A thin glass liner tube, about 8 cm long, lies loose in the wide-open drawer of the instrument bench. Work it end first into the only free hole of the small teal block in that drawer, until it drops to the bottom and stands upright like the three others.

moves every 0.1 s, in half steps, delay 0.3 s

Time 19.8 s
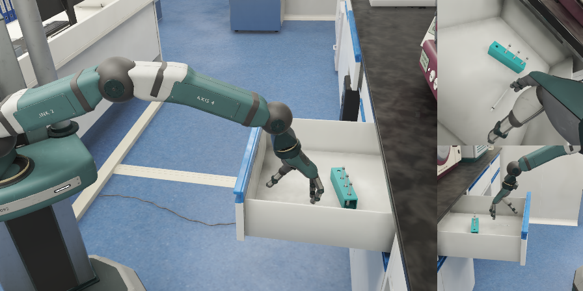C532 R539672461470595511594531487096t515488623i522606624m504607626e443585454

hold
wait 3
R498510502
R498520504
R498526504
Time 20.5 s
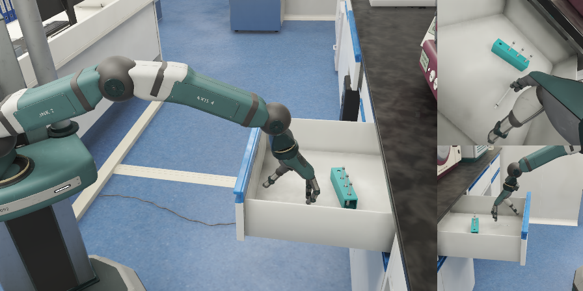C532 R537673462468594511594533487096t515488623i522606624m504607626e442585454

R498522502
R498516500
R500510500
hold
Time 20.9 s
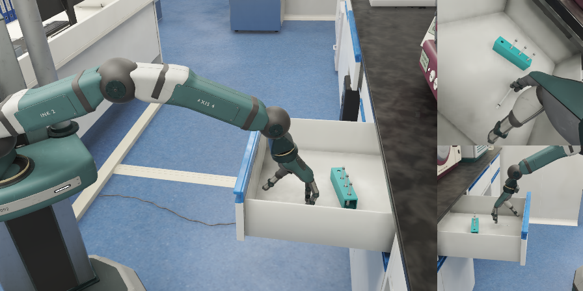C532 R537676463468594511594533487096t515488623i522606624m504607626e443587454

R500504500
hold
hold
R504504500498490500500
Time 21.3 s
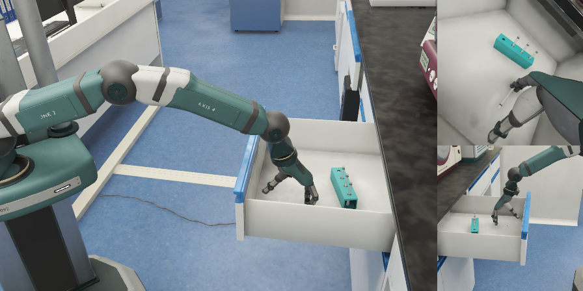C532 R537679463469594511594533487096t515488623i522606624m504606626e443588454

R508504498494482498500
R514504498492474496500m501502499
R518504496490470494500
R520504496488468492500m501502499
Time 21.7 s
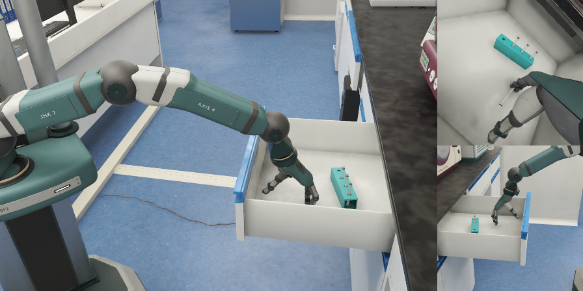C532 R537679462469595509594532489096t515488623i522606624m504605626e443588454

R520504496488466492500i499500500
R520502496488466492500
R520502496486468492500
R522502494486468492500
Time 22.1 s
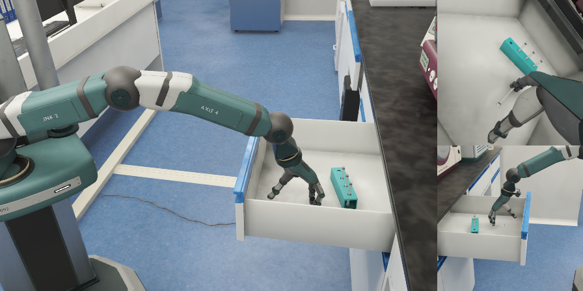C532 R541680461472596496596528506096t515488623i522606624m504606625e445591455

R522502494486468492500m500501501
R522502496486470494500
R520502496488472494500m500500501
R518502496488476494500
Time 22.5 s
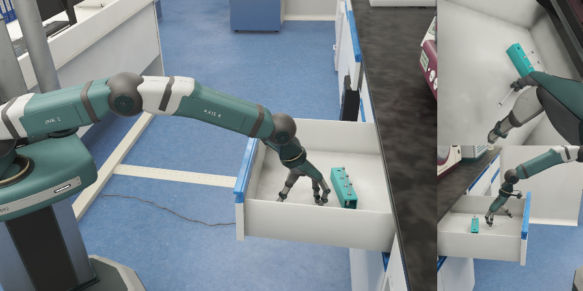C532 R546680459480596482593524527096t515488623i521606624m504607625e446596455

R514500496490480494500
R508494498i500501500
R502488500
R500480500500500500500m500499500
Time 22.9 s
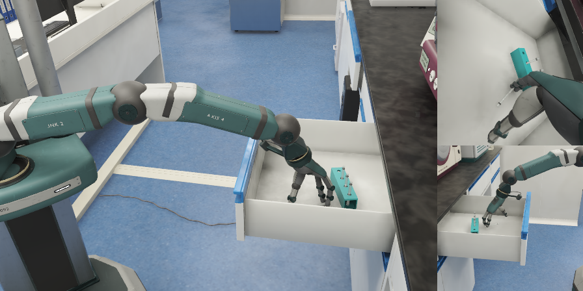C532 R550680458490595470587523543096t515488623i521606624m504607626e447601455

R500474500
R500470500i500501500
R498472500
R500484500
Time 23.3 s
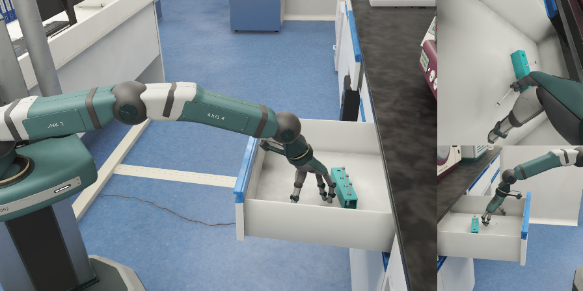C532 R551678458493594467585523547096t515488623i521605624m504607626e447600455

R500492498
hold
hold
R500500500
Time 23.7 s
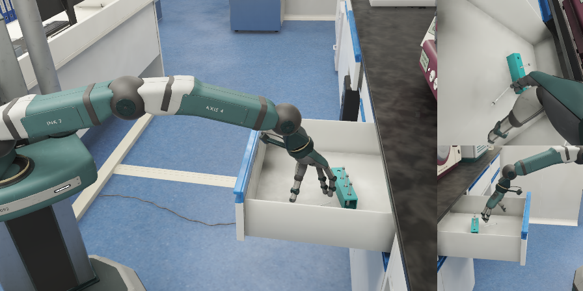C532 R551673458493594467585523547096t515488623i521606624m504606626e446597455

Ri499500500m500493500
Ri497500500m500469495
Ri495500500m501446475
Ri495500500m501447458
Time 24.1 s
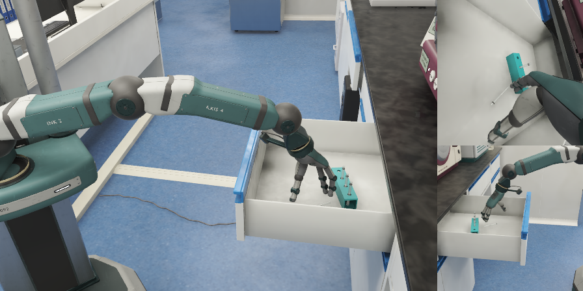C532 R551673458493594467585523547096t515488623i521606624m504606626e446597455

Ri498500500m500468456
Ri498501499m500489475
Rm501498488
Ri499500500m501499495
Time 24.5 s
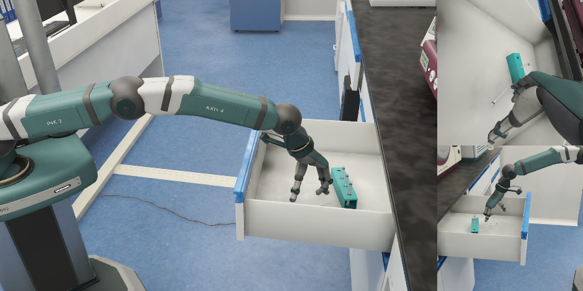C532 R551673458493594467585523547077t515488623i517605624m505555604e446597455

Rt500505502i499491502
R500500498504508498500t500512501i500482497
R498502498508516496500t500511501i500484498
R496504494512524494500t500511499i500488491
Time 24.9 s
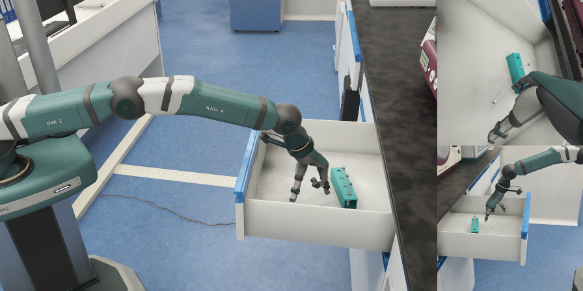C532 R551673458493594467585523547072t515488623i515606623m506544576e446597455

R496506494516530494500t500510495i501488485
R496504494518532494500t500512488i501489487
R496506494518532492500t500512484i501490491
R496506492518532492500t501510486i501491497
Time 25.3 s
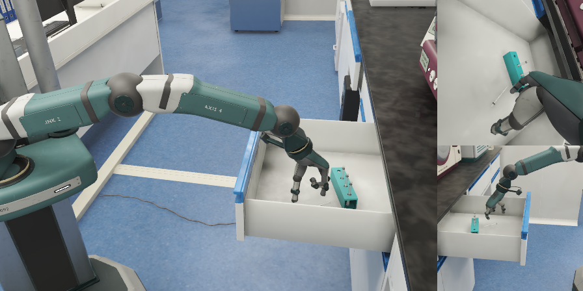C532 R551674457492596472590519539050t515500624i515587621m506543575e445594455

R496508492520532492500t501512492i501494499
R496508492520532492500t501510497i501495500
R496510492520532492500t500504499i500499500
R496510494520532492500t500499500i500499500m500500498
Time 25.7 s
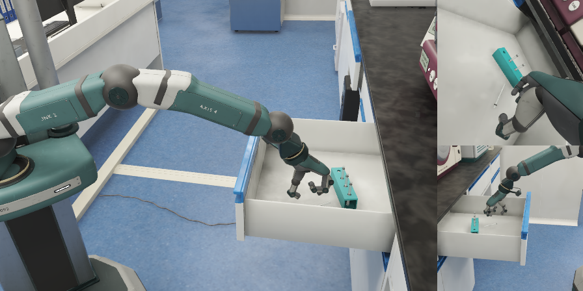C532 R550675457492599487598510519028t516515609i516573608m506543575e444589453

R496512494520532492500t500499500i500499500m500501500
R494512494520530492500t500503500
R494512492522530492500t501504500m500500501
R494512492522530492500t500501500i500499500
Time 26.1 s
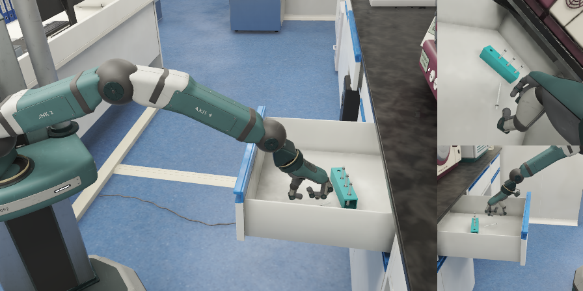C532 R550677456497600503600503496019t517522606i517569608m506543574e443586452

R496514492522530492500t500500499i500498499m500500498
R496514494520526492500i500499500m500500499
R496512496518522494500t500502500i500499500m500500498
R496510496516520494500i500499500m500500498
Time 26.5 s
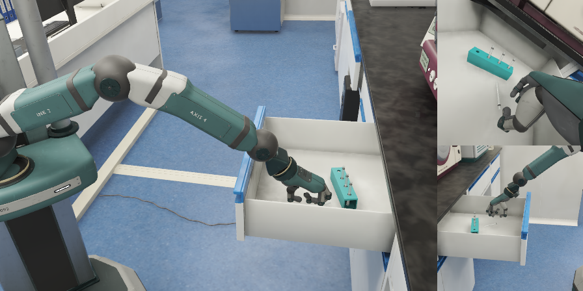C532 R549679455505598518597500475016t517525606i517568608m506544575e442583451

R498508496514516496500m500500497
R500504496508510496500i500501500m500500502
hold
R498500500500500500500
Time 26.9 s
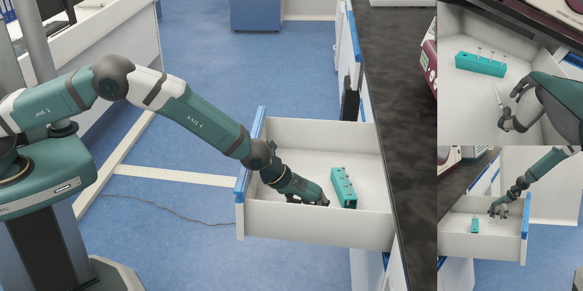C532 R549682455514595529591500458015t517525606i517567607m506544572e442583450

hold
hold
hold
Rt500498500i499502500
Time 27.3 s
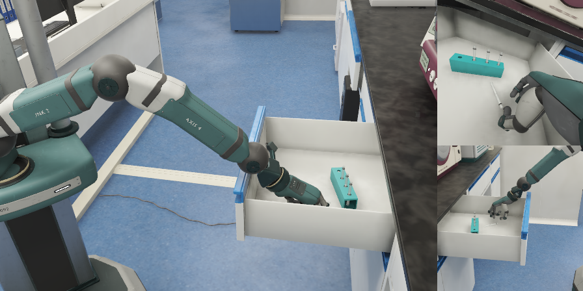C532 R549683454516593532589500454014t517526606i517567607m506544574e442583450

hold
Rt500498500i500502500
Ri500501500
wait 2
R512504510498496500500
R522508522496492502500
R522520524496490502500
R516524516496492502500
R508524508
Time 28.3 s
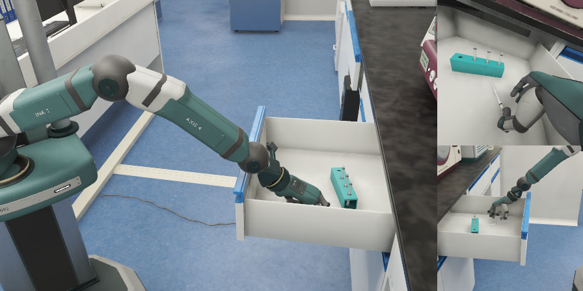C532 R549683455516593532589500455018t517524606i517570608m506544574e442584450

R504518504
hold
R500504500
hold
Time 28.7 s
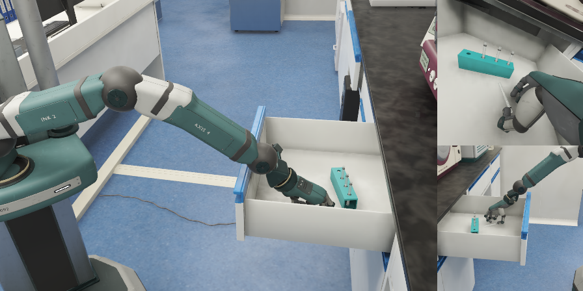C532 R553687458512595530592500460018t517524606i517570608m506544574e444590452

hold
Rt501505500i501495500
hold
hold
Ri500495500
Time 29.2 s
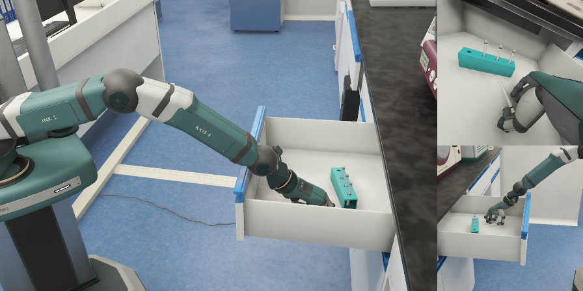C532 R553688459513595530592500460018t517524606i517570608m506544574e445591452

Ri500495500
Rt500501500i500495500
Rt500503500i501495500
Rt500504500i501495500
